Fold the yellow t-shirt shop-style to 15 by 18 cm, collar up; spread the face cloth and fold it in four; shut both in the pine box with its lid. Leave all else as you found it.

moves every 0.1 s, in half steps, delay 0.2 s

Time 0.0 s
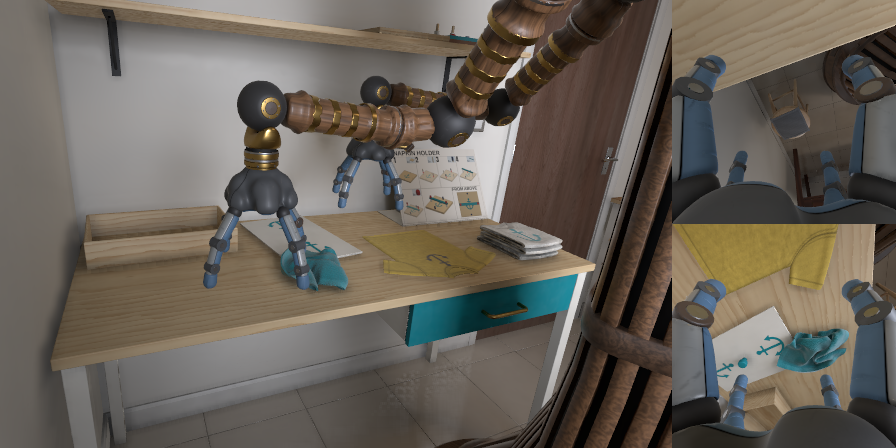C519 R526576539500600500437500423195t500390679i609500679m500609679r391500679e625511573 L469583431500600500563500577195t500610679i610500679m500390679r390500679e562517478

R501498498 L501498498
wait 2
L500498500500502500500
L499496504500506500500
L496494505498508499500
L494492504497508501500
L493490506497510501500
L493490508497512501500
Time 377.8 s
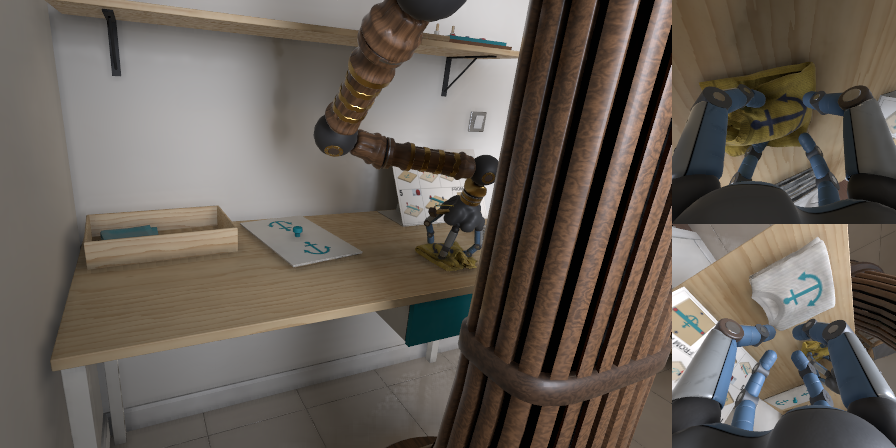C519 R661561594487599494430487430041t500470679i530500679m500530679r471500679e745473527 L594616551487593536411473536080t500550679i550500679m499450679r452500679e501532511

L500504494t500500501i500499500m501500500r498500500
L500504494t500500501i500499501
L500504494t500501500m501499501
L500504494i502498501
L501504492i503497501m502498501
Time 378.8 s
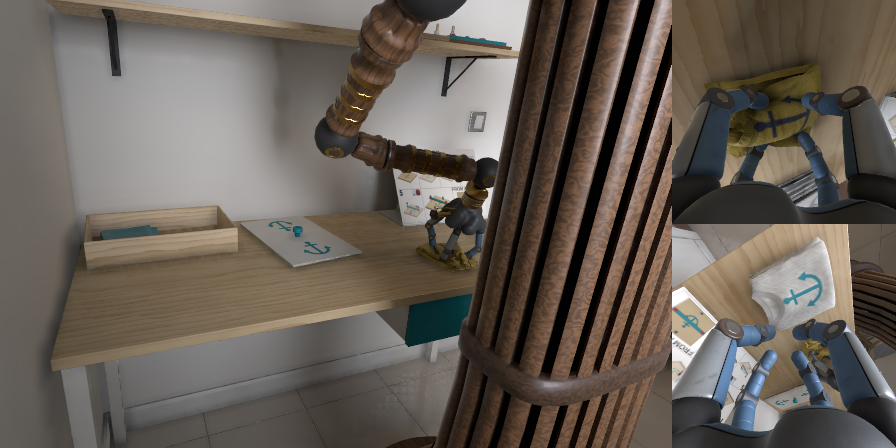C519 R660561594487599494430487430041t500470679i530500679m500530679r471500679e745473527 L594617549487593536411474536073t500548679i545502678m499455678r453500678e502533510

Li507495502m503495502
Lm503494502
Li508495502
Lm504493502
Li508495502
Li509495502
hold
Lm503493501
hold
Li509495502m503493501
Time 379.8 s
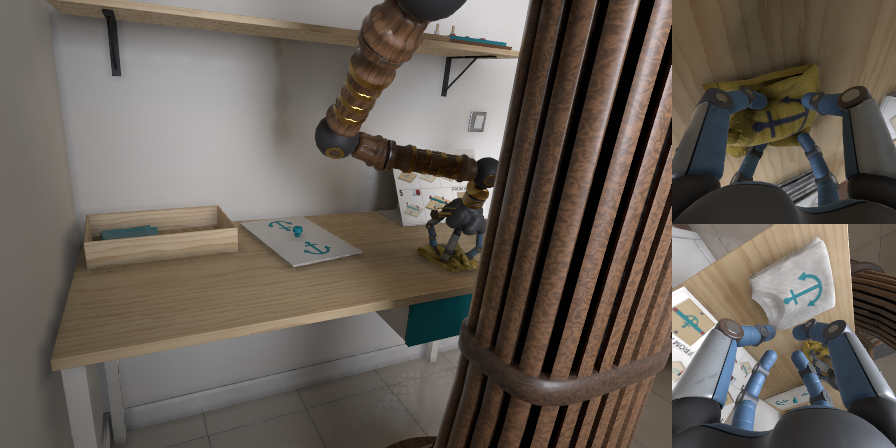C519 R661561594487599494430487430041t500470679i530500679m500530679r471500679e745473527 L595617548487593535411474536074t500548679i546500678m500453679r453500678e502533510

Li509495503m503493502
hold
Li509496503
hold
Li510496502
hold
Lm502494502
hold
hold
Li510496503
hold
hold
Lm502495502
hold
hold
Lm501495501
Li510497502
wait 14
Li511497503
hold
hold
hold
Lt500499500i507498502m501497501
L498506495t500495500i497499500m500504500r504500500
L498506493498500499500i496500500m500505500
L498506493t500495500i496500500m500505500r504500500
L500506496498500499500t500496500i496499500m501504500r504500500
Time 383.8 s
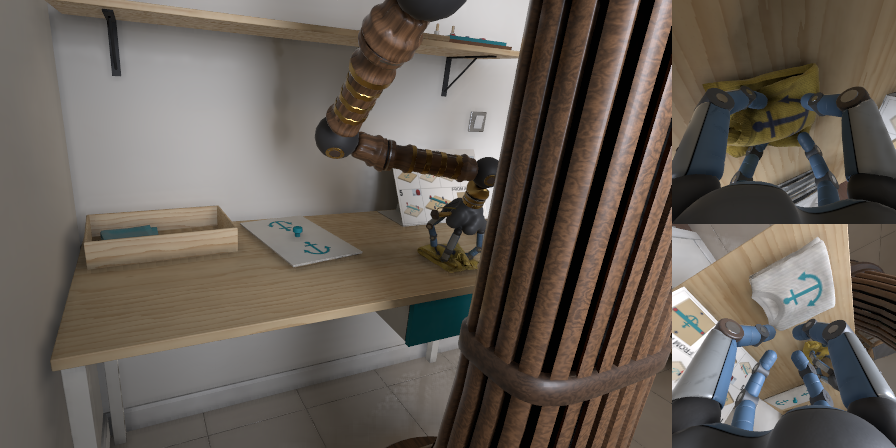C519 R661561594487599494430487430041t500470679i530500679m500530679r471500679e745473527 L595617548487593535411474536070t500545679i545501678m499455679r455500678e502533510

L500504496498500499500t500496500i496498500m501504500r504500500
L500504496498500499500t500496500m502504500r504500500
L500504496497500497500t500496500i497498501m502503501r504500500
L500504496t500496500i497498501m502503501r504500500
L500504494498500499500t500496500i497498501m502503501r504500500
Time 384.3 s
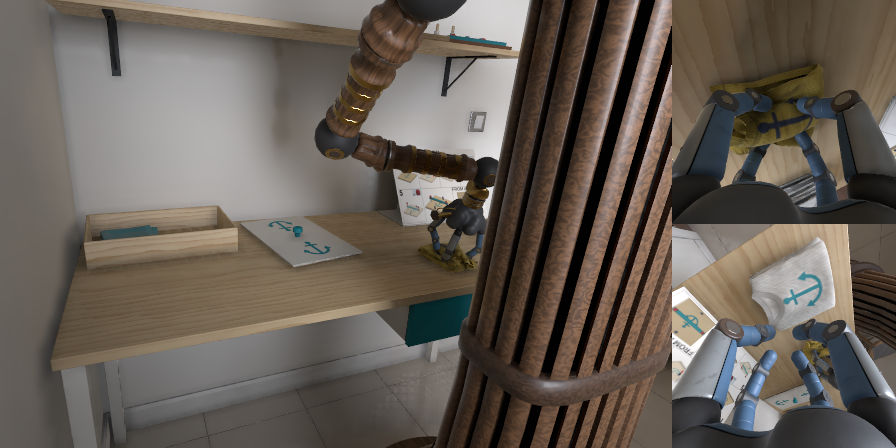C519 R661561594487599494430487430041t500470679i530500679m500530679r471500679e745473527 L595618547488594532410476537056t500538679i538502678m498462678r461500678e502533510

L500506494498500499500t500496500i497498500m502504500r504500500
L500504496496498499500t500495500i497498501m502504500r504500500
L498504495t500495500i497497501m502504500r504500500
L498504495498500499500t500495500i497497501m502504500r504500500
L498504493496500499500t500495500i496497500m502504500r505500500
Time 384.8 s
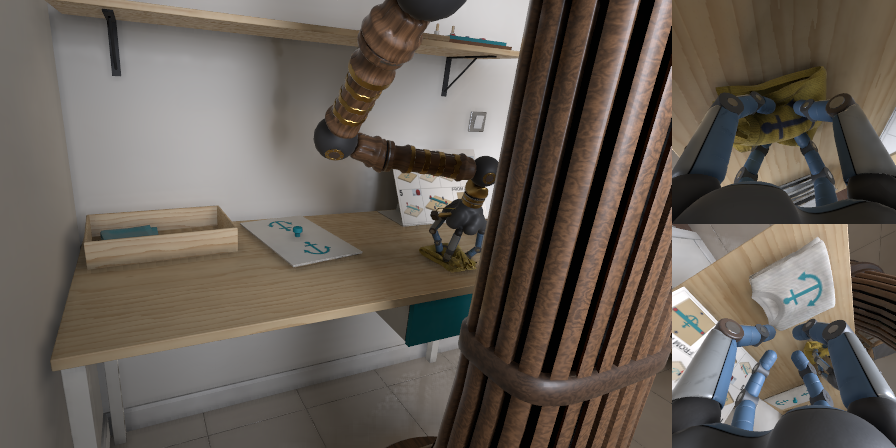C519 R661561594487599494430487430041t500470679i530500679m500530679r471500679e745473527 L596618546490595529410479537044t500532679i533503678m498468678r466500679e501533509

L500506494496500499500t500495500i496497500m502504500r505500500
Lt500495500i496497501m502504501r505500500
L500504494498500499500t500495500i496497501m502504501r505500500
L498504493496500499500t500494499i496497500m503505500r506500499
L498506493496500499500t500494500i495497500m503506500r506500500
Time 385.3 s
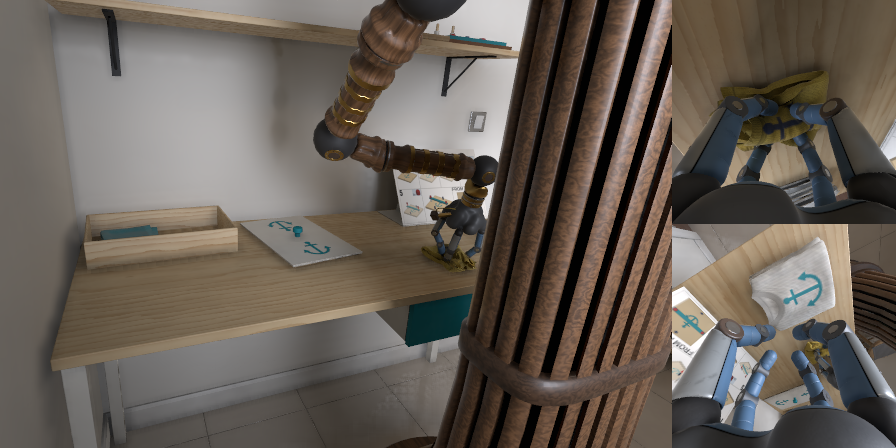C519 R660561594487599494430487430041t500470679i530500679m500530679r471500679e745473527 L596619545491596526410481538033t500525679i527503679m497472679r472500679e501534509

L500506494496500499500t500494500i495497500m503506500r506500500
Lt500493499i495497500m503507499r506500499
L498504495t500492499i494496500m504501499r508500499
Lt500497498i499496499r508500498
Lt500495497i495496498m504505498r505501497
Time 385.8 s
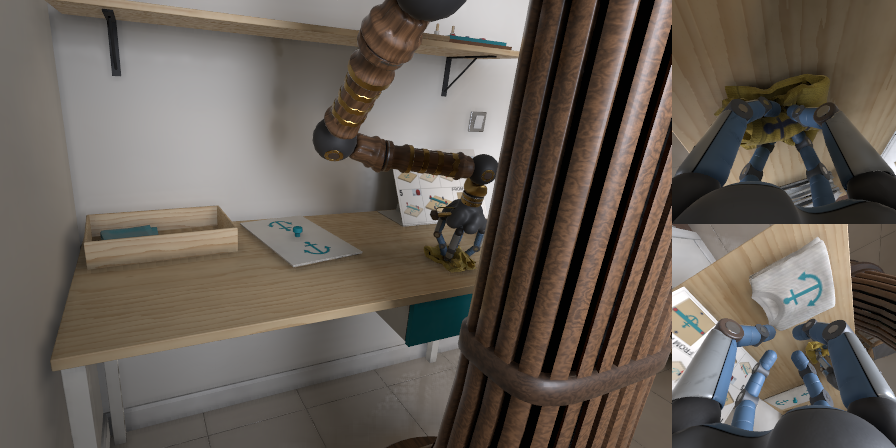C519 R660561594487599494430487430041t500470679i530500679m500530679r471500679e745473528 L596619544492597524410483539023t500519681i524504680m496477680r476499680e501534509

Lt500484491i480497489m504522490r520501488
Lt500475486i467497480m504535480r533501479
Lt500471481i462497473m503539473r539501472
Li466497475m504536474r537502473
Li467497476r536502474
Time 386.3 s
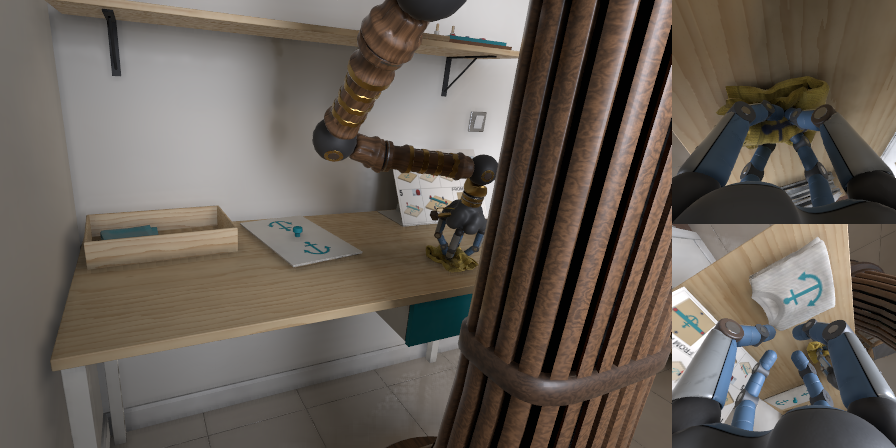C519 R661561594487599494430487430041t500470679i530500679m500530679r471500679e745473527 L596619544492597524410483539012t500514678i516503677m496482678r482498678e501534508

L499504497
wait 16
L499500497
L499496497
L499490497
L497482497
L496476499
L498472499t500475483m503535475
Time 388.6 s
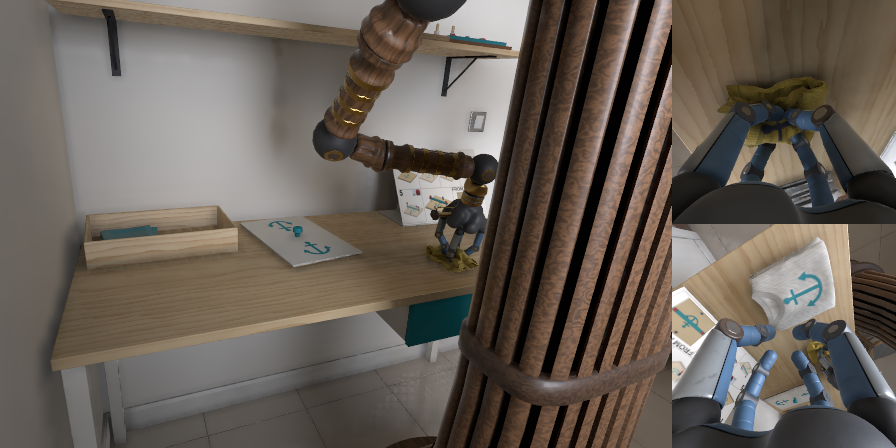C519 R661561594487599494430487430041t500470679i530500679m500530679r471500679e745473527 L596618544492597524410483539011t500513678i516503677m497482677r482497678e501534509

L501470498
L499468497
L496470500
L495470502
L492470503
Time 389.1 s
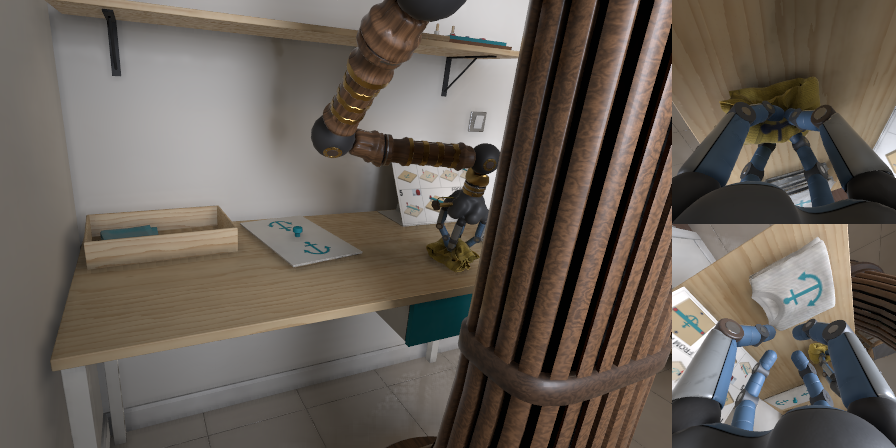C519 R661561594487599494430487430041t500470679i530500679m500530679r471500679e745473527 L596611544492597524410483539011t500513678i516503677m497482677r482497678e499532510

L490472505
L489472506
L489472506
L487476506
L490482505
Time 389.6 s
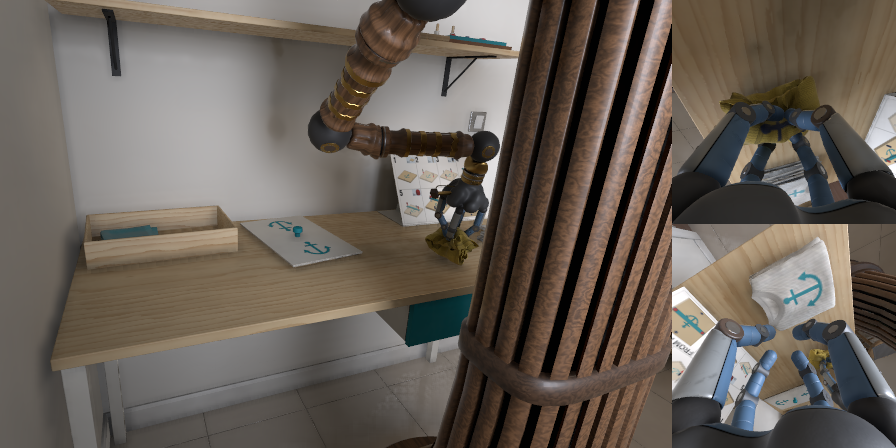C519 R660561594487599494430487430041t500470679i530500679m500530679r471500679e745473527 L594603546492597524409483539011t500513678i516503677m497482677r482497678e497529511

L492488503
L496492500
L498494499
hold
hold
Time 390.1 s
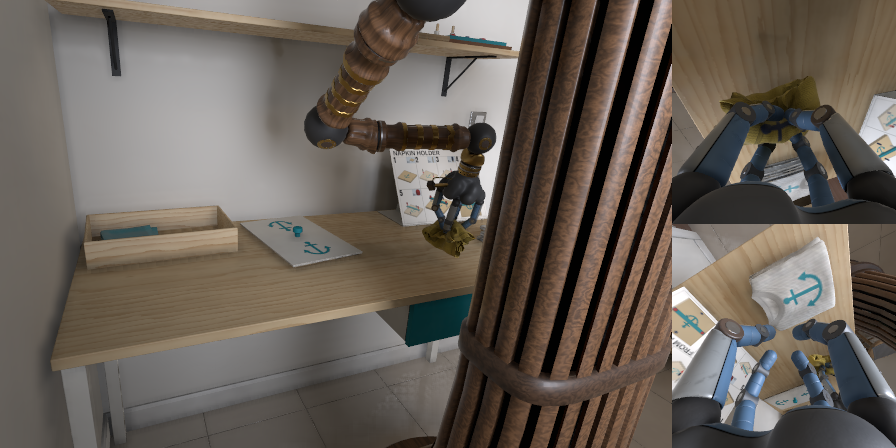C519 R660561594487599494430487430041t500470679i530500679m500530679r471500679e745473527 L592599548492597524409483539011t500513678i516503677m497482677r482497678e495527512

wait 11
L497498497
L493496497
L486494497
L480494496
L474492496
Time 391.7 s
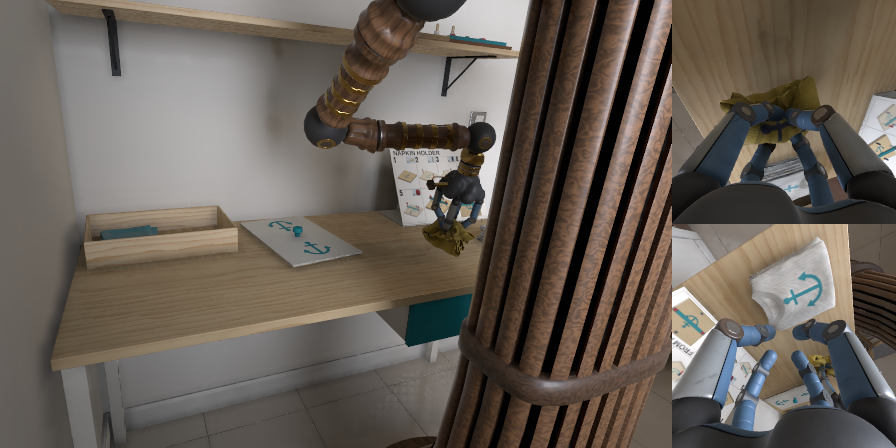C519 R661561594487599494430487430041t500470679i530500679m500530679r471500679e745473527 L591598548492597524409483539011t500513678i516503677m497482677r482497678e494527512

L469488497
L462484498500498500500e469484497
L456484498
L450482496
L444480495
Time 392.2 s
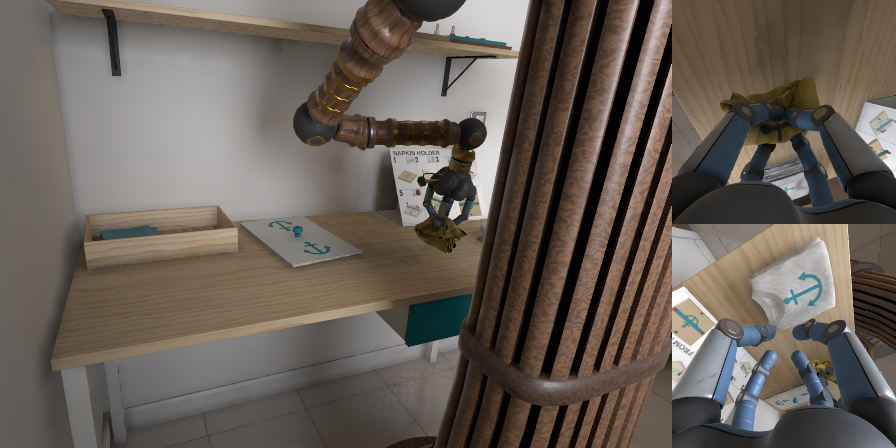C519 R660561594487599494430487430041t500470679i530500679m500530679r471500679e745473527 L584596547492597524409483538011t500513678i516503677m497482677r482497678e487525510

L437478497
L432476497499498502500
L426476497
L420478496
L415478497500498500500
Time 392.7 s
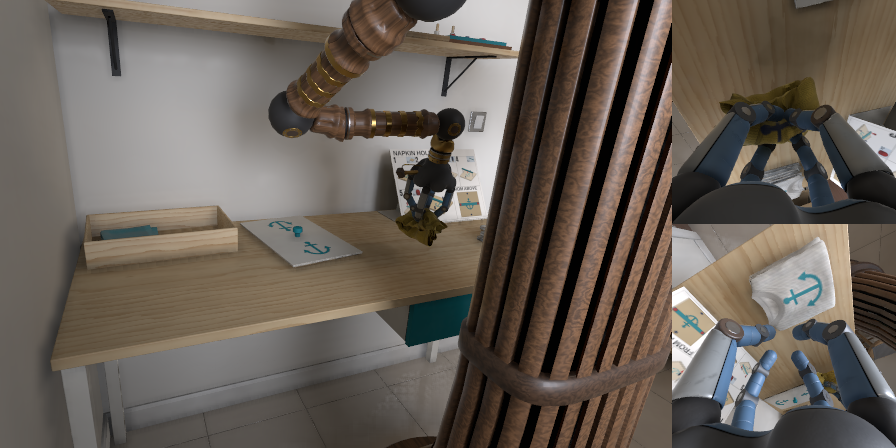C519 R660561594487599494430487430041t500470679i530500679m500530679r471500679e745473527 L568590547492597524409483538011t500513678i516503677m497482677r482497678e473520503

L413478498
L413482496
L415486497499498502500
L415490499
L414492501500498500500
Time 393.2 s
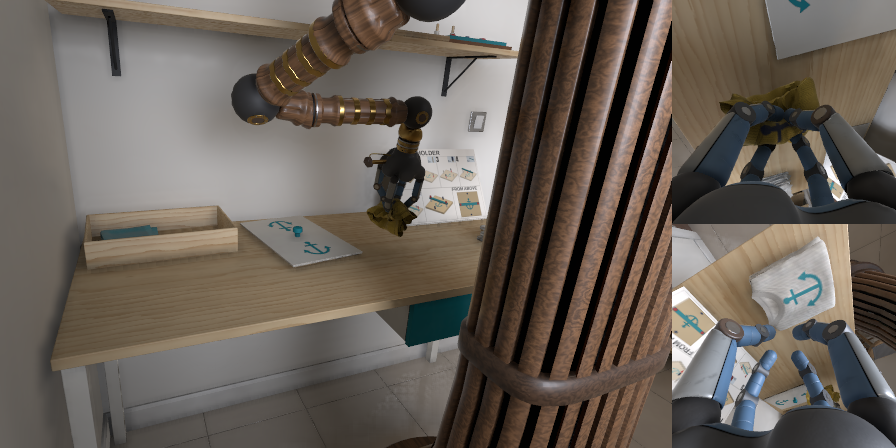C519 R660561594487599494430487430041t500470679i530500679m500530679r471500679e745473527 L545585546492597524409483537011t500513678i516503677m497482677r483497678e454512490

L412494500500496500500
L413496498
L412496500499498502500
L412496500
L409494501500498500500
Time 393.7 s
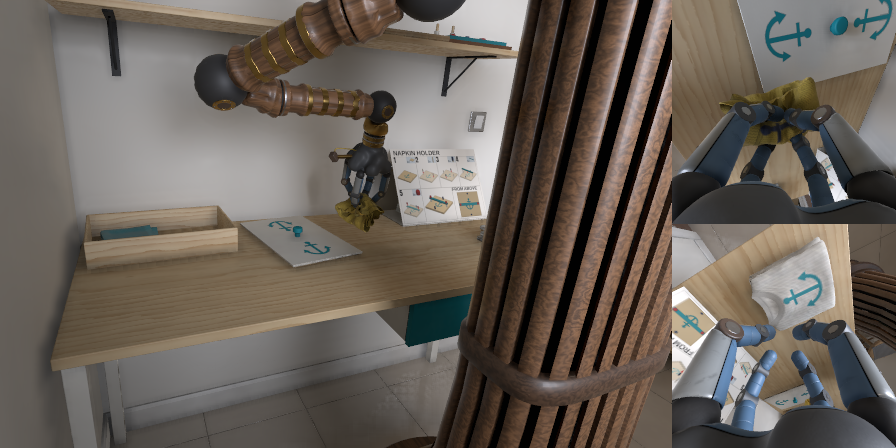C519 R660561594487599494430487430041t500470679i530500679m500530679r471500679e745473527 L521583547491597523408483534011t500513678i516503677m497482677r483497678e440504474

L409496501
L409496501500496500500
L411496502e475466454
L409496503
L409496503502498501500
